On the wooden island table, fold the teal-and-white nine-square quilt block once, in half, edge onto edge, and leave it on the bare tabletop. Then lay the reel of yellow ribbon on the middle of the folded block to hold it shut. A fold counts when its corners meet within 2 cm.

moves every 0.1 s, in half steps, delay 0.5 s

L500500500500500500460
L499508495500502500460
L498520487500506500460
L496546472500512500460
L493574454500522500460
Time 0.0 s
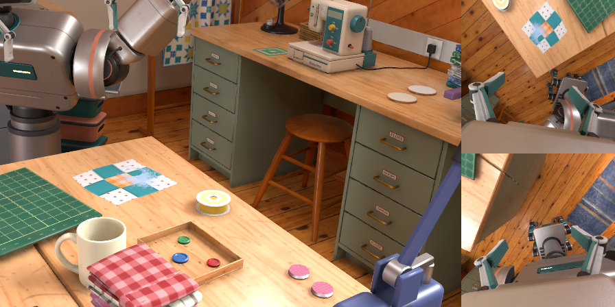C523 R352604613500600500401500515144e273568620 L456578596500600500401500515144e477552668

L491600438500528500460
L487616429500534500469
L487624425499534502500
L485626423499536502500e540564426
L486628422499536502500e533564426
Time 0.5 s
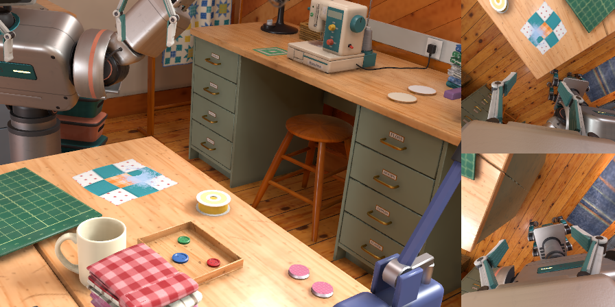C523 R352604613500600500401500515144e273568621 L456582594500600500402500519093e478553667

L486628422499538502500
L486630422499538502500
L485628423497538501500
L488628427497536501500
L488624430497532501500
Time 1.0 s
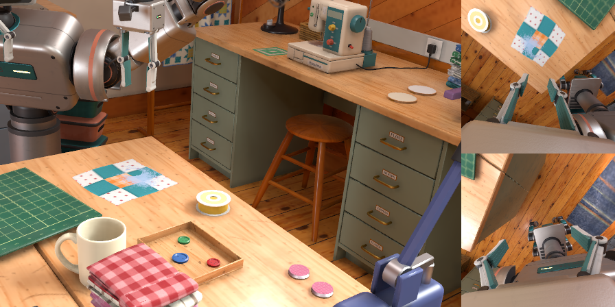C523 R352604613500600499401500515144e273568621 L453604580500600501408500540050e486563654

L491608441499526502500
L493584454499520502500
L496554472e504526474
L498528485
hold
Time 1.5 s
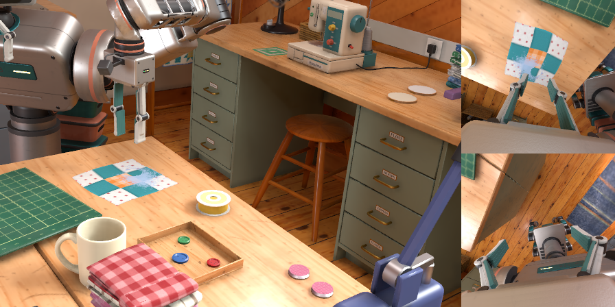C523 R352604613500600499401500515144e273568621 L451629565500600501421500561050e489573640

hold
hold
hold
hold
L503508499
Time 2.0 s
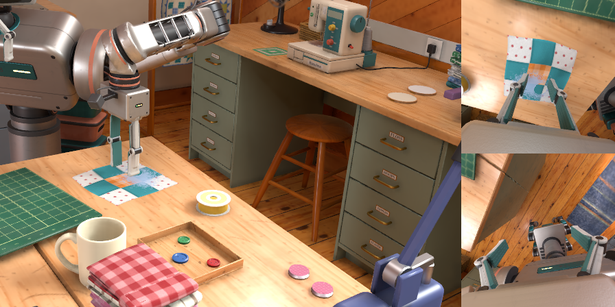C523 R352604613500600499401500515144e273567621 L450642558500600501428499570050e489578632

L505518496498502499500
L505528496
L505532496
L501528498
L500520500
L500514500
L500512500
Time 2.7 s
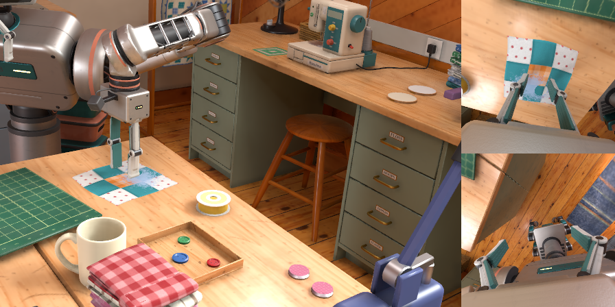C523 R352604613500600500401500515144e273567621 L450644558500600500428500570050e489579632

L500510500
L500508500
hold
L500506500
hold
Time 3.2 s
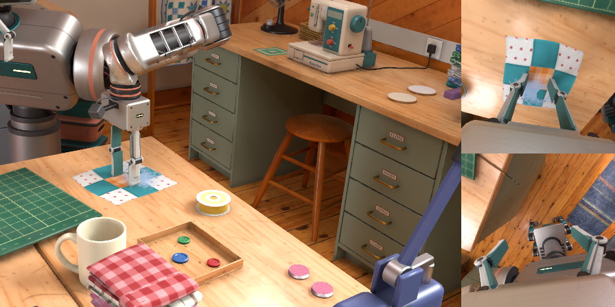C523 R352604613500600500401500515144e273567621 L450648557500600499429500570050e490581632

hold
L501504498500500500492
L501504498500500500490
L504504498500500500490
L504504498498500499490
L504504498498500499490
L504506498500500500490
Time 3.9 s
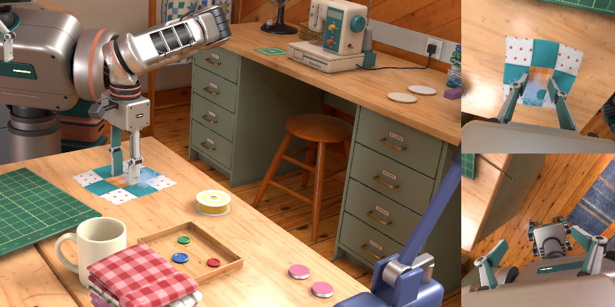C523 R352604613500600500401500515144e273568620 L450648557500600500429500570050e490581632

L504506498
L504506498500500500492
L505506496
L504506498501500498493
L505506496501500498493
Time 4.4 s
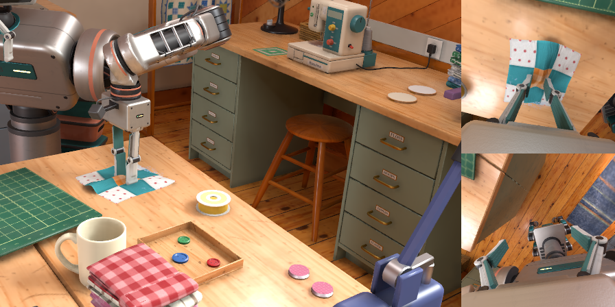C523 R352604613500600500401500515144e273567621 L450648557500600499429500570030e490581632

hold
L502504497500500500495
hold
L501504498
hold
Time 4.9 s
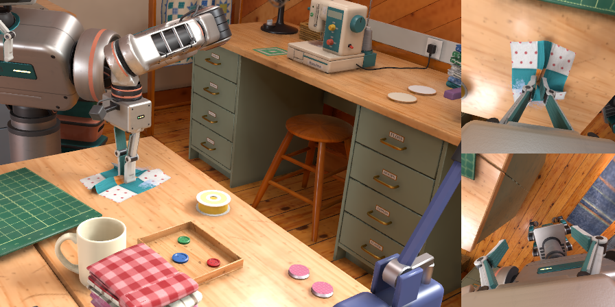C523 R352604613500600500401500515144e273567621 L451648556500600499429500570006e490581631

hold
hold
L500504500500500500512
L499502502500500500521
hold
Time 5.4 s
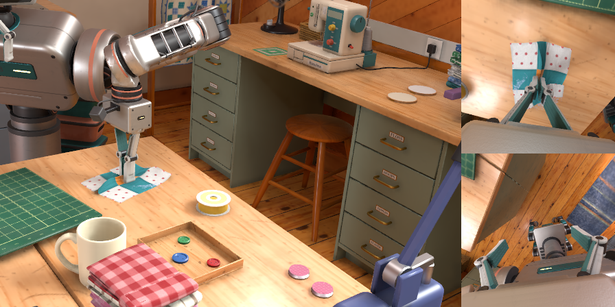C523 R352604613500600500401500515144e273567621 L451648556500600500429500571002e490581631

L498506503500498500511
L498504503
L498506503500500500509
L498506503
L498506503500500500507
L498506503
L498506503500500500504
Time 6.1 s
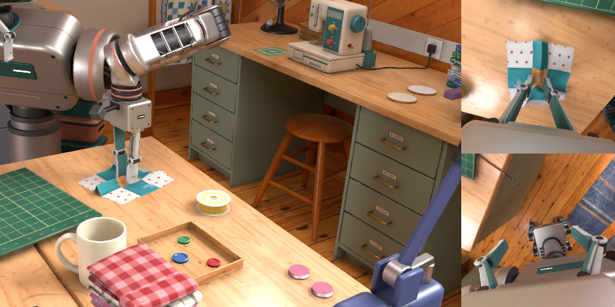C523 R352604613500600500401500515144e273567621 L451648556500600499429501571031e490581631

L498506503
L498504503
L498504503502500501500
hold
hold
